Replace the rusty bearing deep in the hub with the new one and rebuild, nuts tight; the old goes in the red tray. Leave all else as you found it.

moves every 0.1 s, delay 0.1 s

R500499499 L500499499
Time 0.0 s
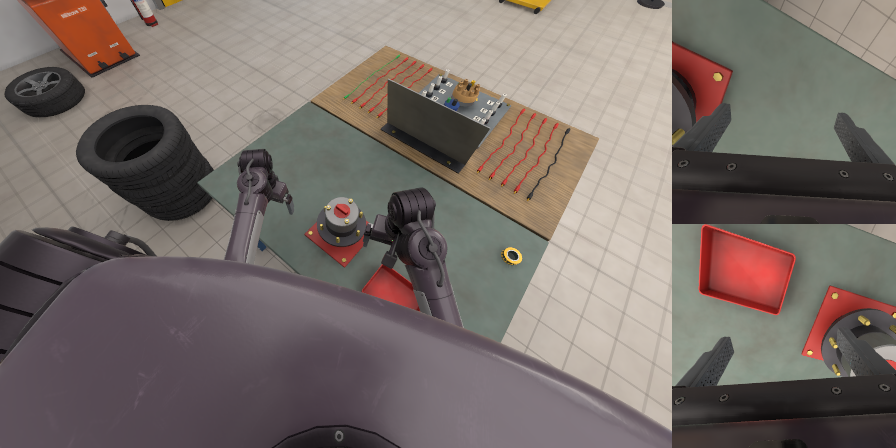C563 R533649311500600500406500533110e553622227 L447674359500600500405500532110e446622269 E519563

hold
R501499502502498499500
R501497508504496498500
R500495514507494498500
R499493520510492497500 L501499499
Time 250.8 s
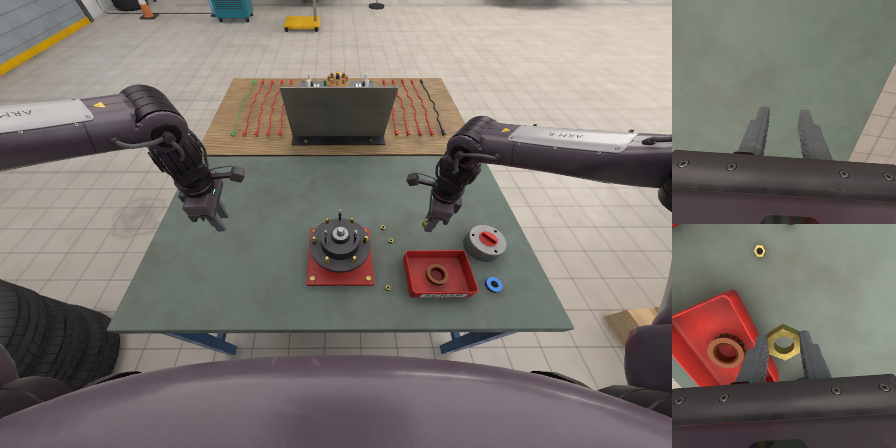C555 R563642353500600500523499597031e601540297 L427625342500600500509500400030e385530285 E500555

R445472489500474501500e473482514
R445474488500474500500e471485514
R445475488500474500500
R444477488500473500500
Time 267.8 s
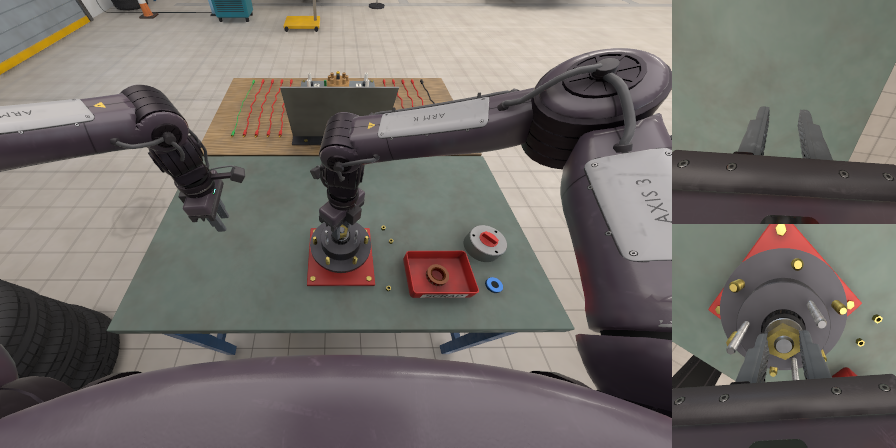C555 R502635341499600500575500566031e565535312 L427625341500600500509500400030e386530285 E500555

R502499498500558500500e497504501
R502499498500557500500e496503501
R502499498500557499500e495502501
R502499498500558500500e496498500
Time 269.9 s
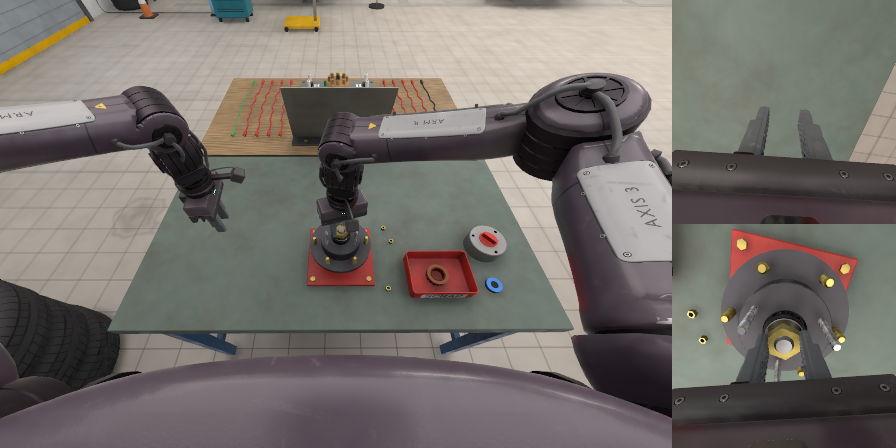C555 R502635341500600500404500471031e565540313 L427625341500600500509500400030e386530285 E500555

hold
hold
hold
R501500500500496500500
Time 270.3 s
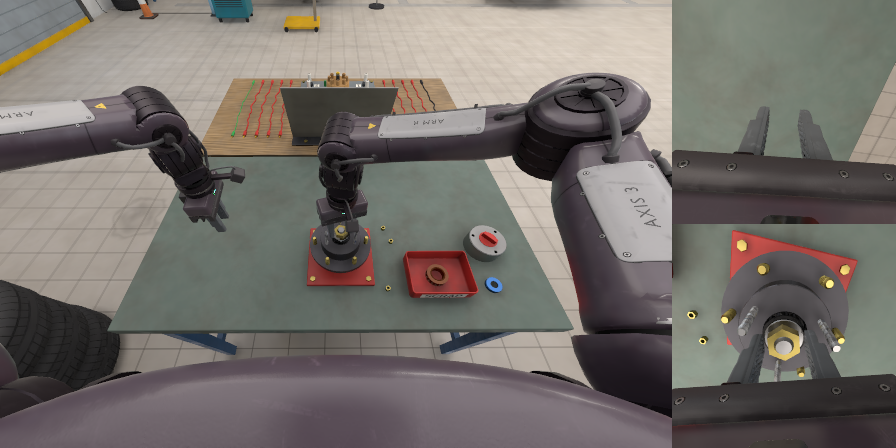C555 R502635341500600500404500471042e565540313 L427625342500600500509500400030e386530285 E500555

R501500500500476500500e496492499
R501499499500454501500
R501499499500444500500
R501499499500443500500e491484498
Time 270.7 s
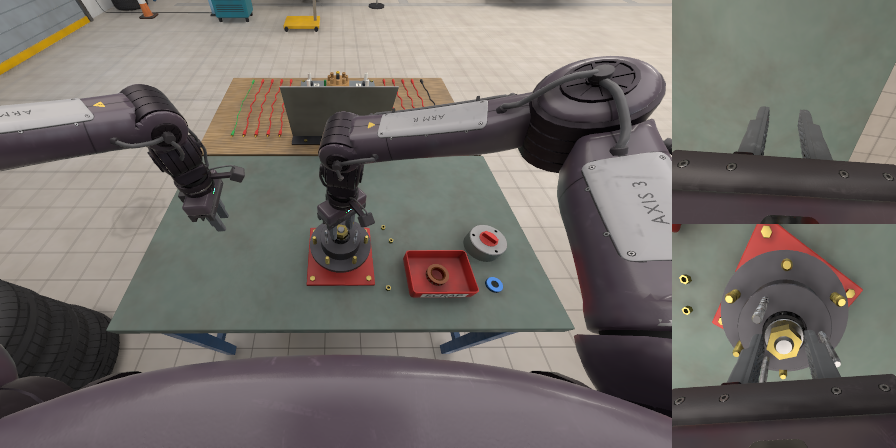C555 R502635341500600500428500431042e564536312 L427625342500600500509500400030e386530285 E500555

R501499499500443500500
R501499499500442500500
R501499499500442500500e489485497
R501499499500443500500
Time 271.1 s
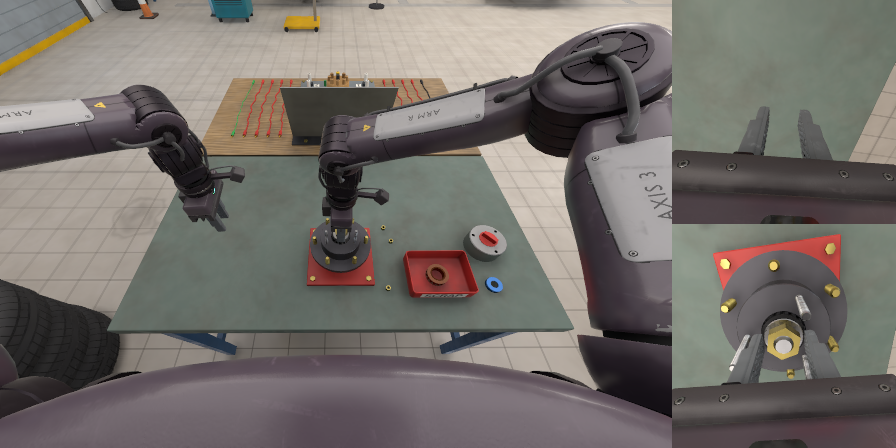C555 R502635341500600500507500400042e561530311 L427625342500600500509500400030e386530285 E500555

R501499498500443500500
R502500499500443501500e493493498
R501499499500443501500e497500500
R501499499500443500500e498501500
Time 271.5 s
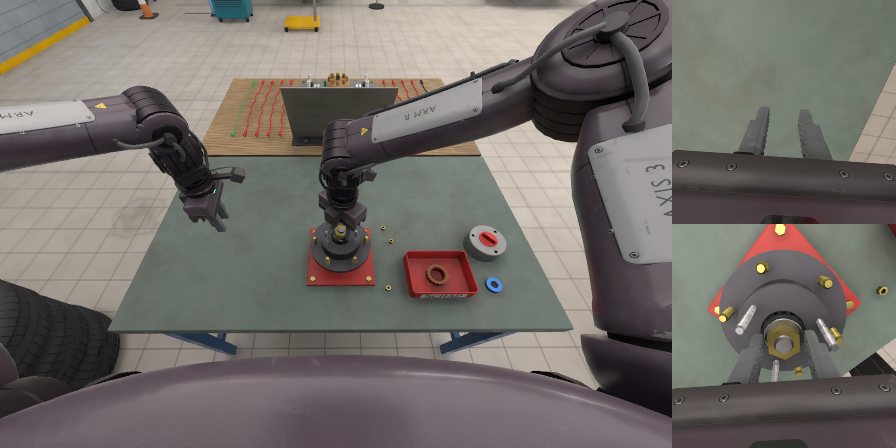C555 R502635342500600500581500441042e557524310 L427625342500600500509500400030e386530285 E500555

R501499499500443500500e497500500
R501499499500443500500e498500500
R501499498500443500500e498500500
R501500498500442500500e499502501
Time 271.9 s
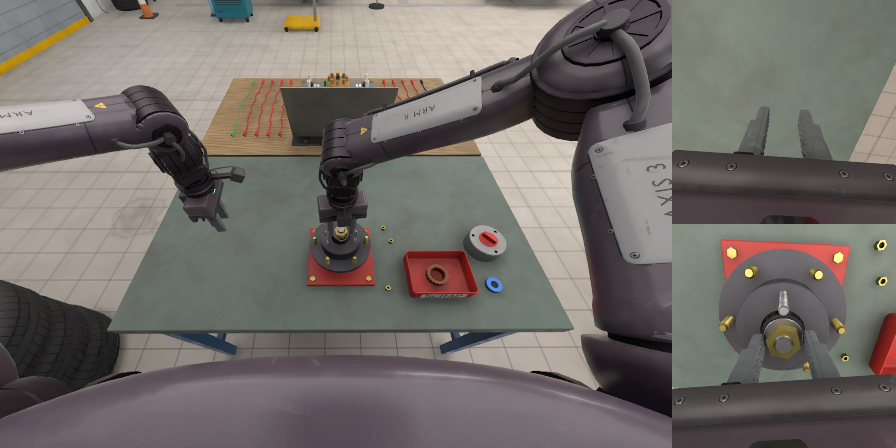C555 R502635341500600500597500524042e557523310 L427625342500600500509500400030e386530285 E500555

R501499499500443501500e499502501
R501499500500443501500e500503501
R501499499500442500500e498503501
R501500499500442500500e496500500
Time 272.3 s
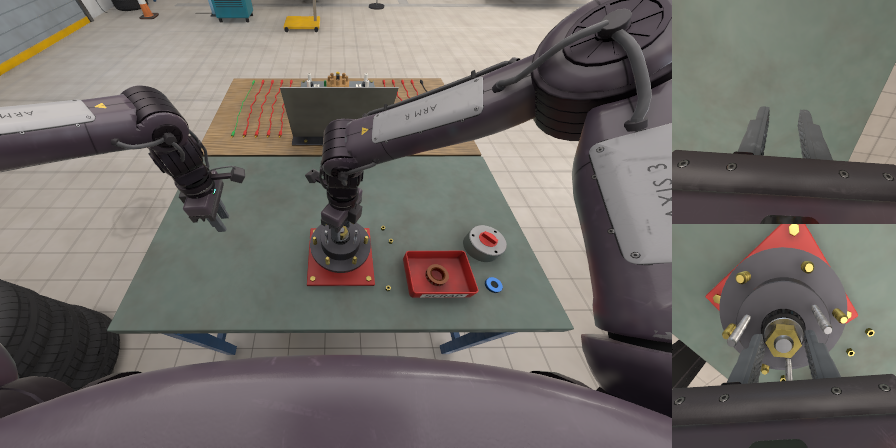C555 R502635342500600500544500590042e557523310 L427625342500600500509500400030e386530285 E500555

R501500499500443500500e497500500
R501499498500443500500e500503501
R501499498500442500500e500503501
R501499499500446500460e498500500
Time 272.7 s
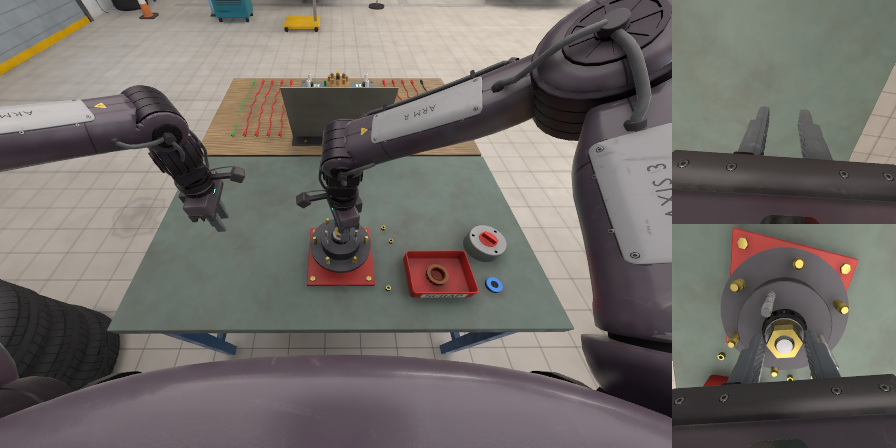C555 R502635341500600500460500592042e557523310 L427625342500600500509500400030e386530285 E500555

R501499499500467500460
R501499499500489500460
hold
R502500499500500500465
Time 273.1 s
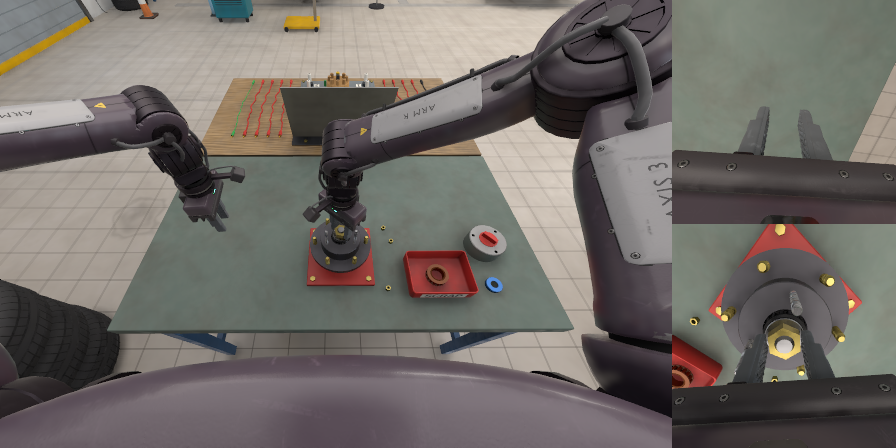C555 R502635341500600500427500568032e557522309 L427625342500600500509500400030e386530285 E500555

hold
R502500499500504500500
R502500499500524500500
R502500499500546500500
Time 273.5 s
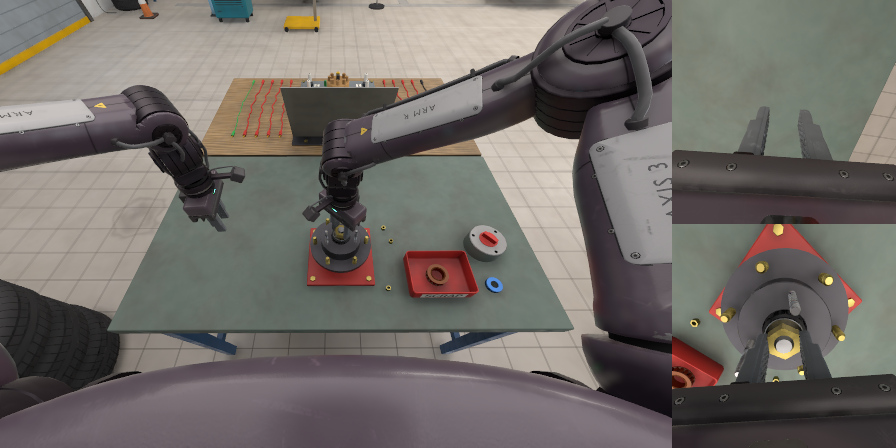C555 R502635342500600500432500573031e557523309 L427625342500600500509500400030e386530285 E500555

R502500499500556500500
R502500499500558500500
R502500498500558500500
R502500498500557500500
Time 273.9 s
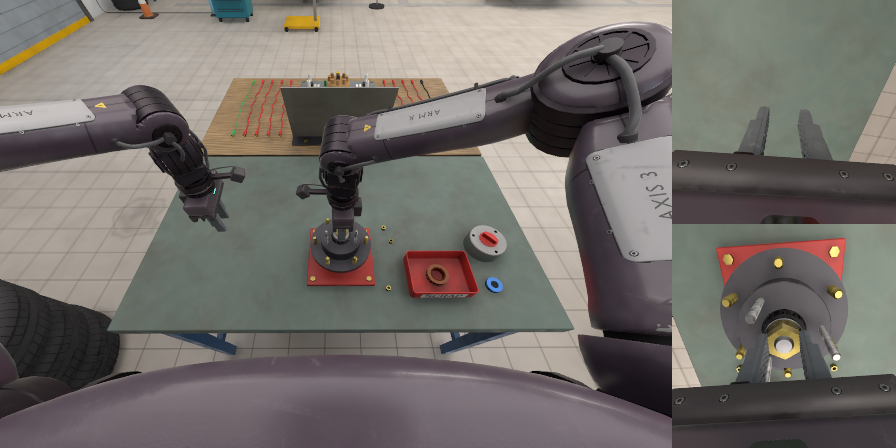C555 R502635341500600500508500600031e561529311 L427625342500600500509500400030e386530285 E500555

R502500498500557500500
R502500498500557500500
R502500498500557500500
R502500498500557500500e498505501
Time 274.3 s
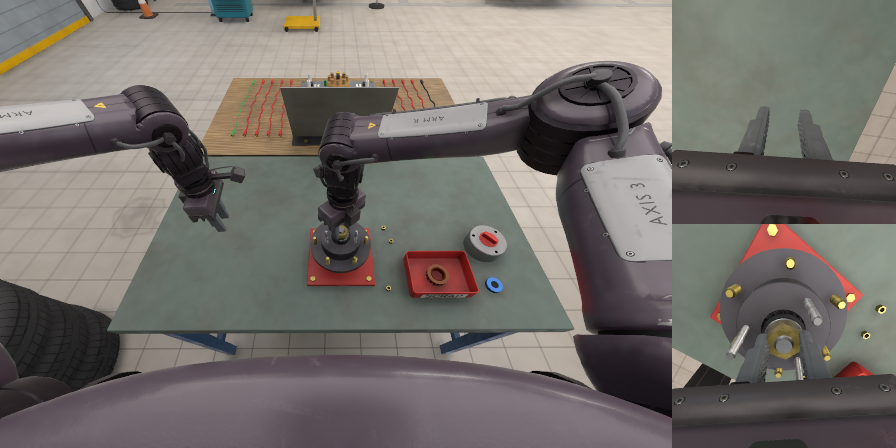C555 R502635341500600500581500558031e565537312 L427625341500600500509500400030e386530285 E500555

R502500498500558500500e495501501
R502500498500558500500e495501501
R502500498500557500500e497499500
R502500498500557499500e497501500
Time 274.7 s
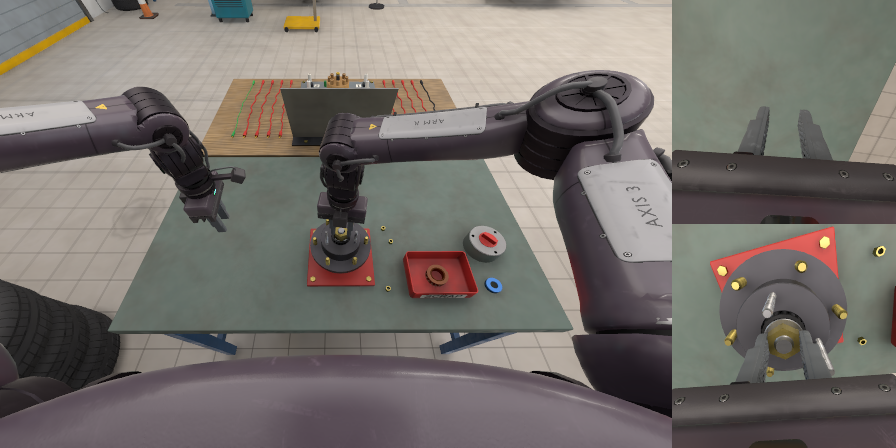C555 R502636342499600500597501475031e566539313 L427626342500600500509500400030e386530285 E500555

R501500498500558499500e497504501
R501500498500557500500e497503501
R501500498500557500500e495501501
R501500498500557499500e495503501
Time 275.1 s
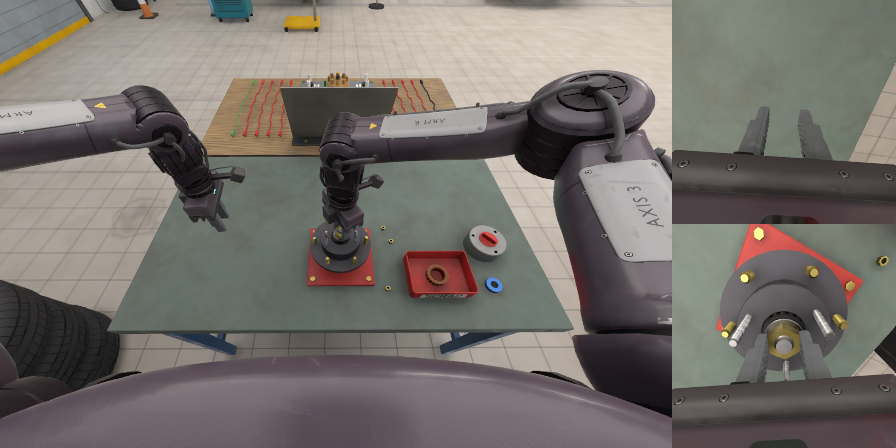C555 R502635341499600500543501410031e565539313 L427625342500600500509500400030e386530285 E500555

R501500498500557500500e497499500
R501500498500558500500e498499500
R501500498499557500500e496502501
R501500498500557500500e496502501
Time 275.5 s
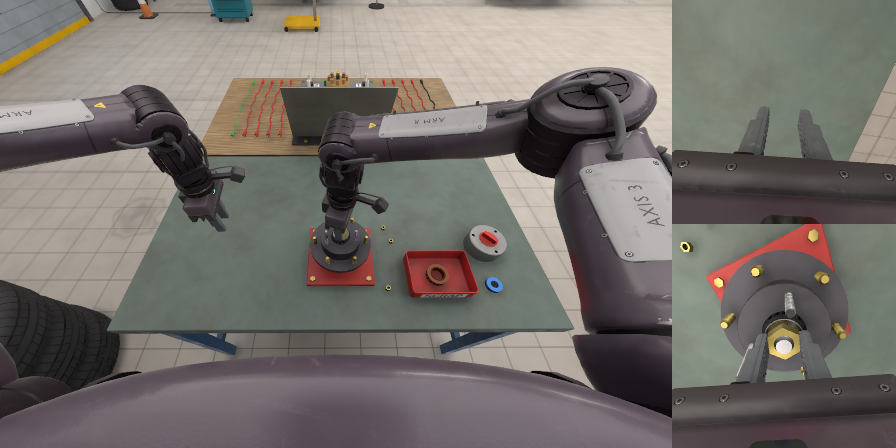C555 R502635341500600500458500409031e565538313 L427625342500600500509500400030e386530285 E500555

R501500498500557500500e496503501
R501500498499554500500
R501500499500533500500
R502500499500511500500
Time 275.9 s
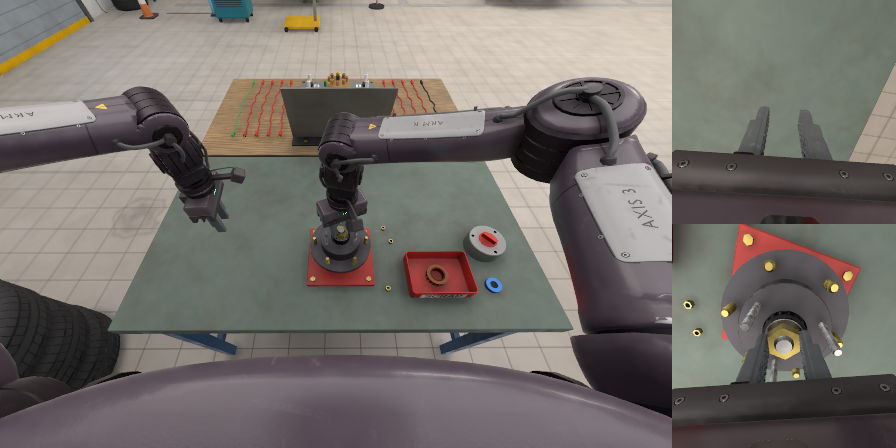C555 R502636341500600500406500467031e566541313 L427626342500600500509500400030e386530285 E500555

hold
hold
R501500499500500500511
hold
hold
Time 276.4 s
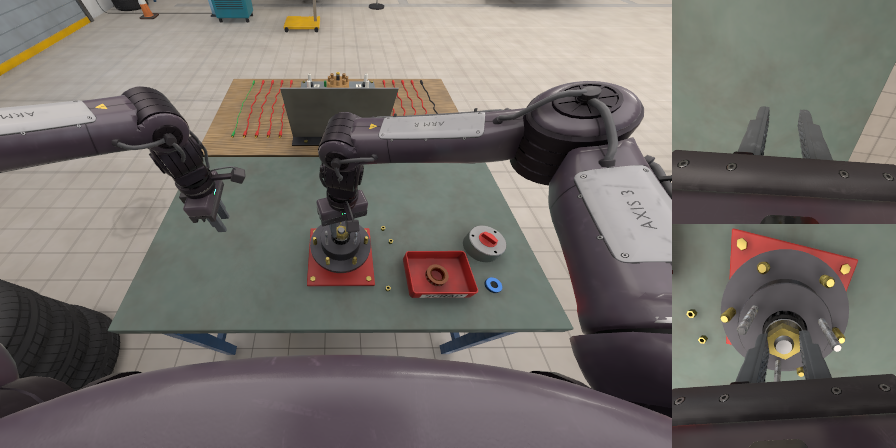C555 R502636342500600500404500471031e566542313 L427625342500600500509500400030e386530285 E500555

hold
R501499499
hold
R501499498500487500500e495495500
R501499499500464500500
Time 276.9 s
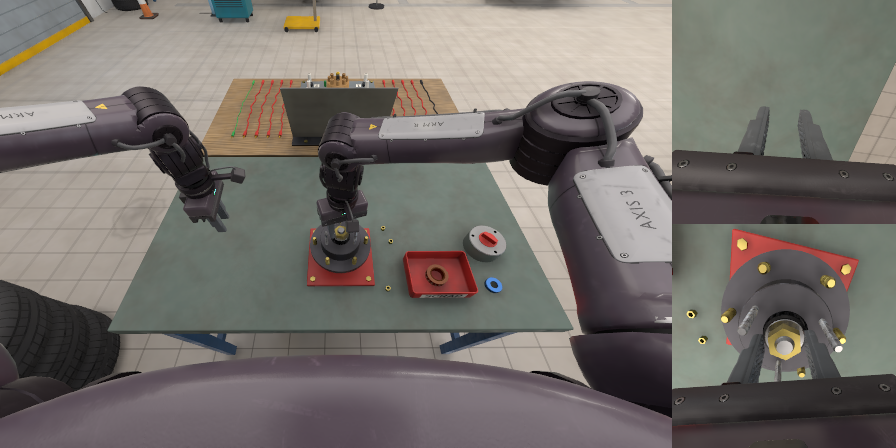C555 R502636341500600500404500470042e566542313 L427625342500600500509500400030e386530285 E500555

R501499499500448501500
R501499499500443501500e493484498
R501499499500443500500
R501499499500443500500
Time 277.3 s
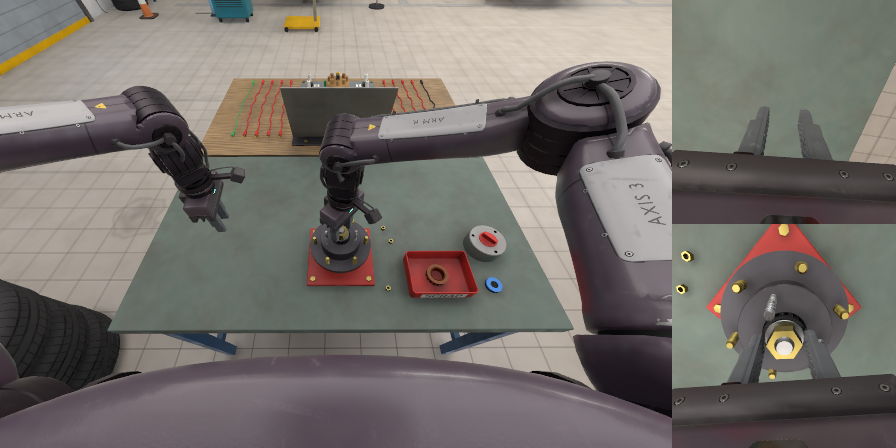C555 R502636341499600500445500417042e564536312 L427625342500600500509500400030e386530285 E500555

R501499499500443500500e489486498
R501499498500443500500
R501499499500442500500e488484496
R501500499500442500500
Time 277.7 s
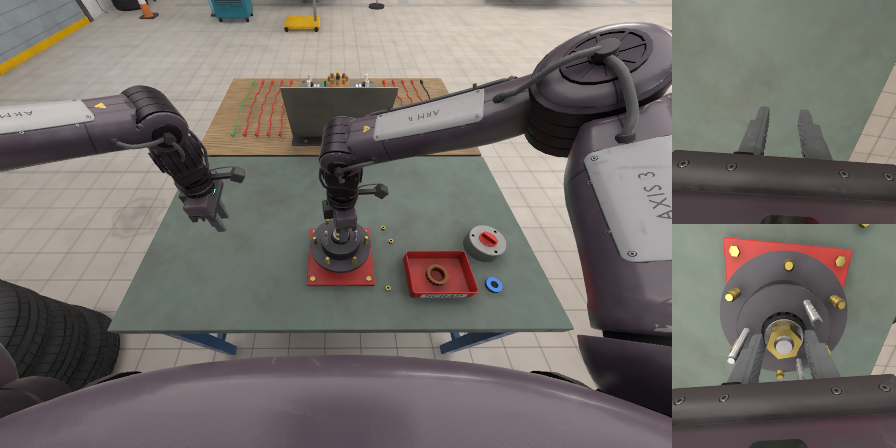C555 R502636341500600500528500404042e560529311 L427625342500600500509500400030e386530285 E500555

R501499499500443501500e492491497
R501499499500443501500e496497499
R502499499500443500500e497499500
R501499499500443500500e498501501
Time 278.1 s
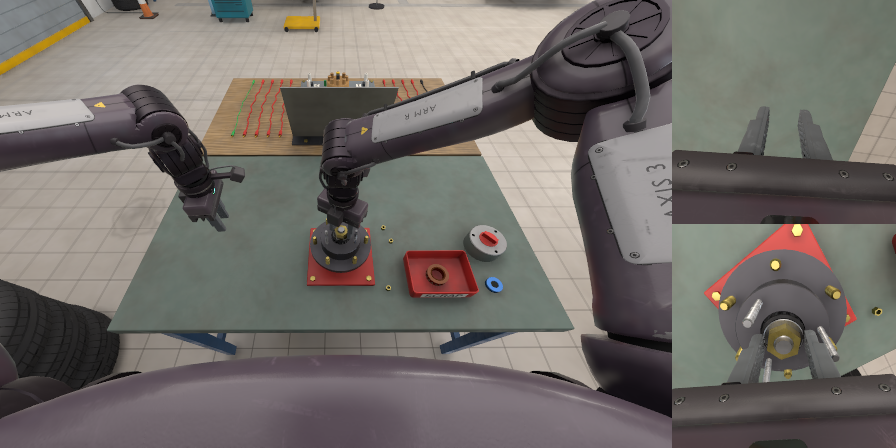C555 R502635342500600500592500460042e557524310 L427625342500600500509500400030e386530285 E500555

R500500499500443501500e499502501
R501500498500443501500e500503501
R501499498500442500500e499501500
R501499499500442500500e498503501
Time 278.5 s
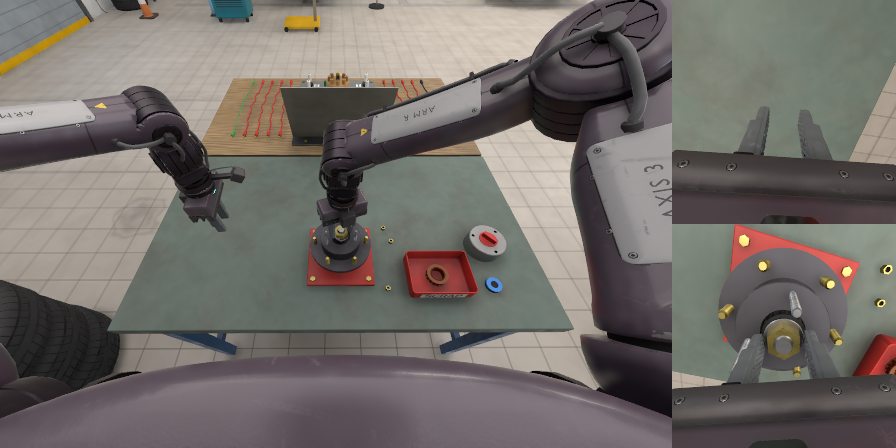C555 R502636341500600500590500544042e557524310 L427625342500600500509500400030e386530285 E500555

R501499499500443500500e498502501
R501499499500443501500e497499500
R501500499500443501500e498500500
R501500499500442500500e499504501
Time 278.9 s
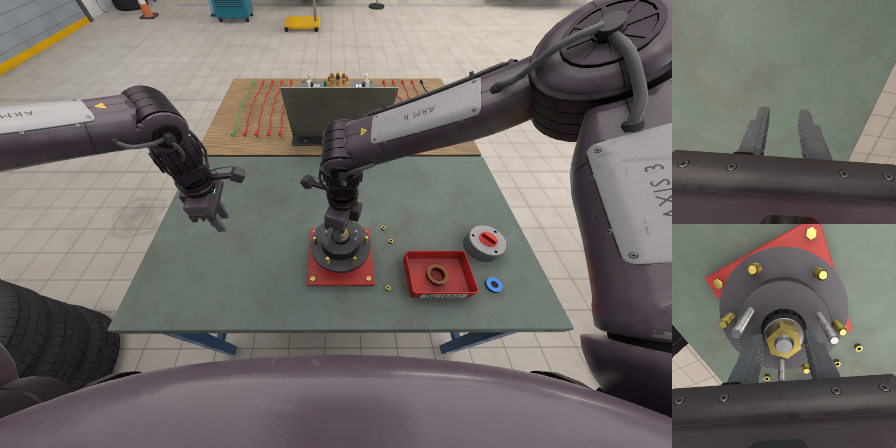C555 R502636341500600500524500597042e557523310 L427625342500600500509500400030e386530285 E500555

R502499499500443500500e499503501
R501499499500443500500e497499500
R501499499500456500460
R501499498500479500460
